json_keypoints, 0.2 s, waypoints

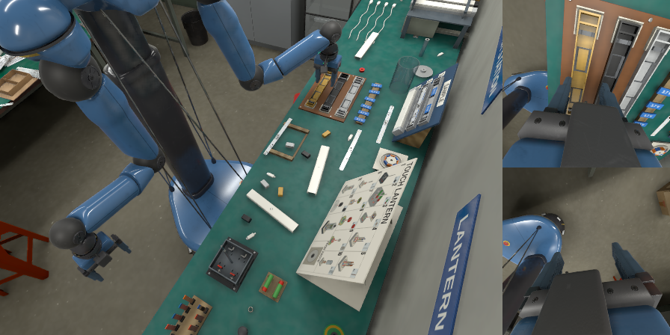R 166 -483 68, 1 -5 -100, 0 -100 5, 94. L 297 547 53, -1 4 -100, 99 15 0, 55. Base. Camera 727 -350 908, -41 37 -83, 78 61 -12
{"right": {"points": [164.8, -477.3, 187.7, 166.2, -426.1, 65.1, 166.3, -540.0, 70.6]}, "left": {"points": [298.0, 542.0, 173.1, 333.8, 552.1, 53.1, 260.1, 541.0, 53.3]}, "base": [0.0, 0.0, 0.000]}

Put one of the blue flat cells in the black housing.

{"right": {"points": [165.2, -477.0, 187.7, 166.6, -425.9, 65.1, 166.6, -539.7, 70.6]}, "left": {"points": [350.2, 554.1, 182.3, 384.4, 575.7, 63.1, 309.5, 561.3, 63.4]}, "base": [0.1, 0.1, 0.000]}
